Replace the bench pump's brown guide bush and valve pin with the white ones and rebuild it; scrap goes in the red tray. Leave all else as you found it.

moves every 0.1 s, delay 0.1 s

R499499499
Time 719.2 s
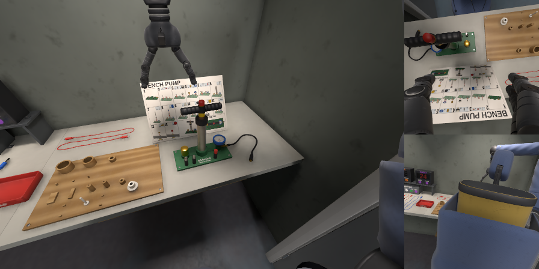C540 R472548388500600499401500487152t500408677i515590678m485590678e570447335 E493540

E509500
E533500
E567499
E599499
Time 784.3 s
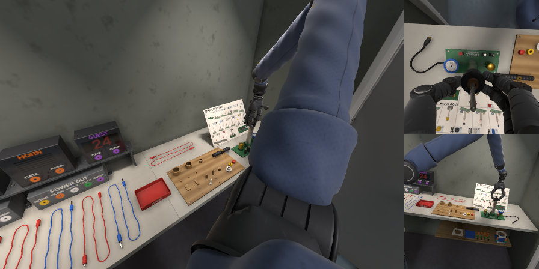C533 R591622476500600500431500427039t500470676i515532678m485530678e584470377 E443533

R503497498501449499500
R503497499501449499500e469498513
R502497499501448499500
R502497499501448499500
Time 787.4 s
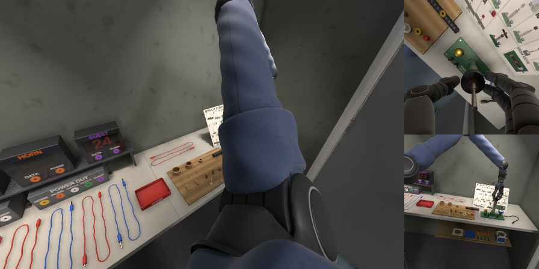C533 R592621475500600500517500599057t500460676i515540678m485539678e526478397 E443533

Ri500501500m500502500
R501498499500502500500
R501498499500512500500e508504503
R500498498500524500500
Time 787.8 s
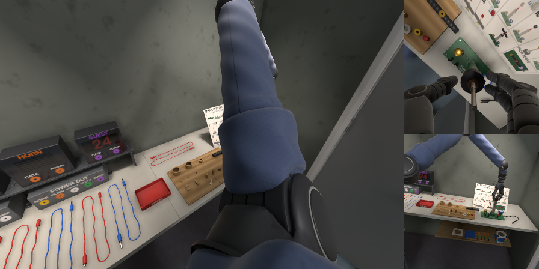C533 R592622475500600500524500597060t500458676i515541678m485540678e527477397 E443533

R500498498500537500500
R500498499500547501500
R499498499501550501500
R500498498501551500500
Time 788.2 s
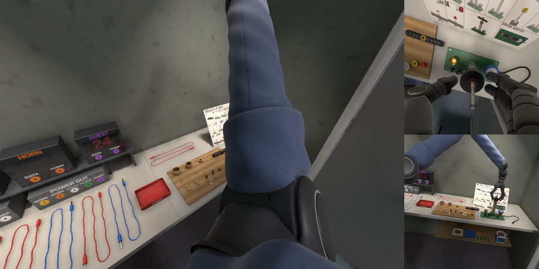C533 R592622475500600500579500562060t500458676i515541678m485540678e537471392 E443533

R499498498500551500500
R500498499500551500500
R500498499500551500500
R500498498500551500500e528501495
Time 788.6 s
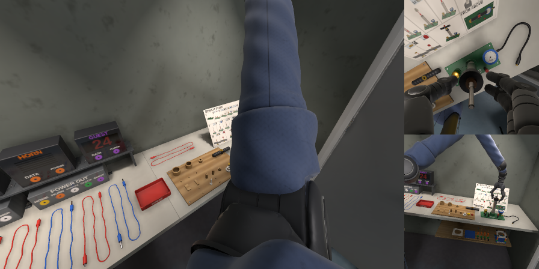C533 R592622475500600500599500487060t500458676i515541678m485540678e549466387 E443533

R500498498500551500500
R499498499500551500500
R500498499500551500500
R500498499500551500500
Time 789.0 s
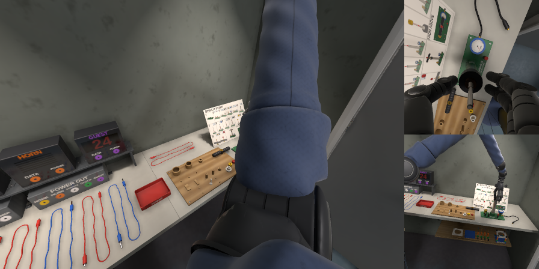C533 R591622475500600500561500421060t500458676i515541678m485540678e562465383 E443533

R500498499501551500500e528508497
R500498498501551500500
R500498498500551500500
R500498499500551501500
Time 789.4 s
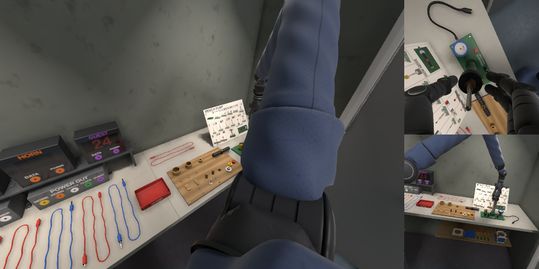C533 R591622475500600500487501401060t500458676i515541678m485540678e575466379 E443533

R500498499500551501500
R500498498500551500500e525517501
R499498498500551500500
R499499498500551500500
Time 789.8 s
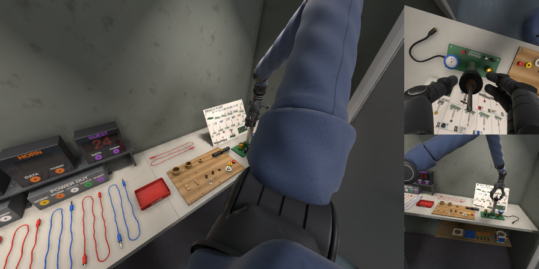C533 R591622475500600501420501440060t500458676i515541678m485540678e588470376 E443533

R500498499500551501500
R501499499500551501500e522522504
R501498499500551500500
R500498499500551500500
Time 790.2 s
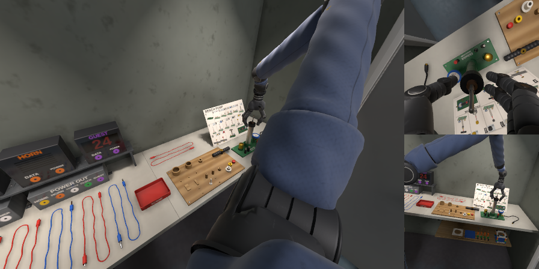C533 R591622475500600501401500514060t500458676i515541678m485540678e599478374 E443533

R499498498500550501500
R500499498500551501500
R500499498500551501500e516525505
R500499498500551501500
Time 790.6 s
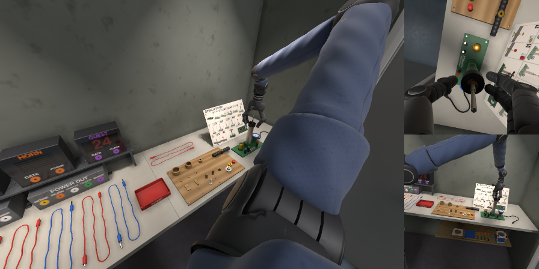C533 R590622475500600501440499580060t500458676i515541678m485540678e610486373 E443533

R500498499499551500500
R500498499499551500500
R499499499500551500500
R500498498501550500500
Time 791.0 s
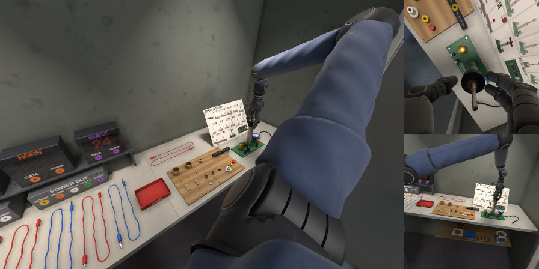C533 R590622475500600500514500599060t500458676i515541678m485540678e617496373 E443533

R500498498500541501500e507519505
R500498498500530501500
R500499499500517500500
hold
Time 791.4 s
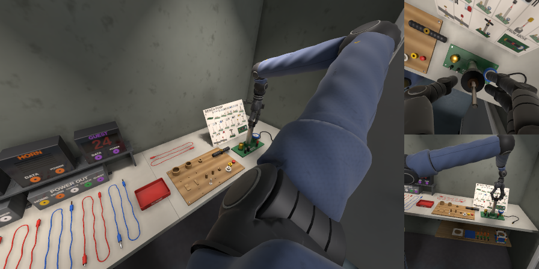C533 R590622475500600500558500581060t500458676i515541678m485540678e620501372 E443533

hold
hold
Rt500505500i500495500m500495500
hold
Rt500505500i500495500
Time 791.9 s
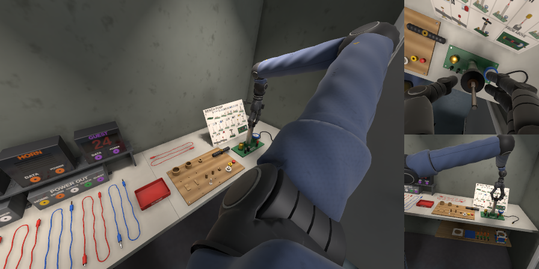C533 R590622475500600500558500581056t500460677i515539678m485539678e620501373 E443533

Rt500505500i500495500m500495500
Rt500505500i500494500m500495500
Rt500505500m500495500
Rt500505500i500499500m500495500
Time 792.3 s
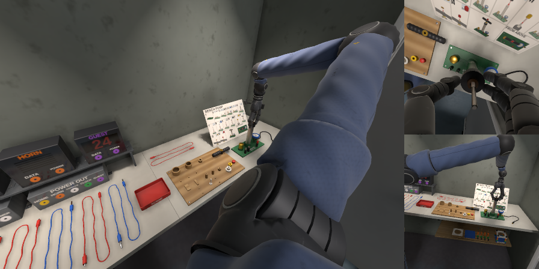C533 R590622475500600500558500581044t500466677i515533678m485533678e620501373 E443533

Rt500499500m500495500
Rt500499500m500495500
Rt500507498i500493498m500496499
Rt500516496i500487497m500490497
Rt500522493i500483495m500486495
R500498498500494500500m500485496
